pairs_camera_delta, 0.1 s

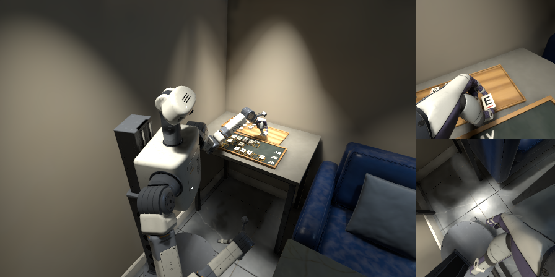R 96 523 1118, -64 30 71, 73 53 43, 96, tips 15 -12 123, 21 106 124, 4 106 125, -13 107 122, -28 104 102. L 399 -43 1600, 37 87 32, -56 48 -67, 18, tips 15 -23 124, 15 -69 125, 6 -43 65, -9 -41 58, -21 -41 52. Base. Camera 1672, -2 -84 -54

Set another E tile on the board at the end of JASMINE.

R: position x=+0 y=+0 z=+0 | L: position x=-36 y=+25 z=-32 rotation rx=-0.3 ry=-0.1 rz=+0.3 grip=-15 thumb thumb_x=+1 thumb_y=-14 thumb_z=-3 index index_x=+1 index_y=+12 index_z=-3 middle middle_x=+0 middle_y=+0 middle_z=-1 ring ring_x=-1 ring_y=+0 ring_z=+0 little little_x=+0 little_y=+0 little_z=-1 | base forward=+0 left=+0 turn_left=+0.0
